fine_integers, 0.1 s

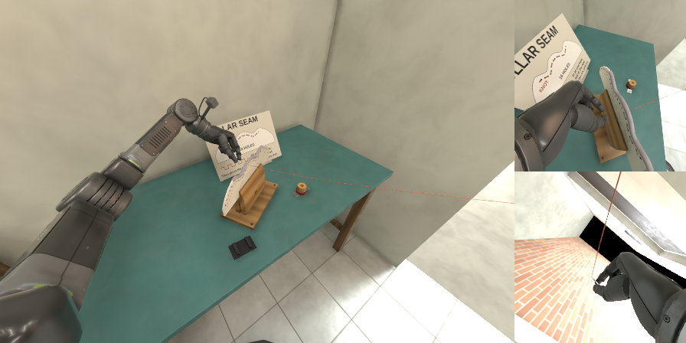R 458 -865 387, -16 -98 -10, 98 -14 -15, 0, tips 15 40 124, 16 54 126, 7 44 70, -10 41 63, -21 40 57. L 612 228 196, -32 -56 -76, -95 19 26, 1, tips 15 -35 125, 16 -59 125, 7 -44 74, -9 -40 66, -21 -39 59. Base. Head 14 35. Camera 122 20 578, 74 20 -65, 25 -97 -2
45795,-86542,38662,13340,13238,-13720,0,1512,4038,12430,1629,5359,12572,652,4375,7025,-955,4115,6279,-2095,4007,5684,61196,22841,19617,16424,-18292,2788,72,1546,-3539,12464,1571,-5867,12540,665,-4356,7444,-945,-4016,6595,-2142,-3933,5919,0,0,0,2490,6181

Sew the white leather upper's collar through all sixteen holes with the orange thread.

47717,-83304,37142,14396,13890,-12168,0,1559,4358,12333,1643,5030,12467,649,4374,7012,-960,4067,6316,-2067,4012,5676,61203,22857,19609,16417,-18286,2797,24,1534,-3551,12463,1559,-5870,12538,663,-4358,7456,-946,-4019,6536,-2127,-3934,5924,-6,-7,0,2485,6183
